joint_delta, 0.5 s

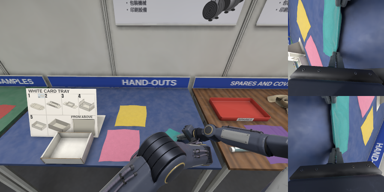R joints 47 49 40 100 -22 19 -149, 552 -215 824, 43 51 -75, 48 57 67, 2. L joints -60 78 -10 71 -45 70 41, 446 -125 822, 43 52 -74, -48 -57 -67, 2. Torso joints 483. Base. Camera 59 -3 1511, 80 0 -61, 0 -100 0

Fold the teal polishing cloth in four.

R498500501502501493503522 L502493499506499499497522 B500500500
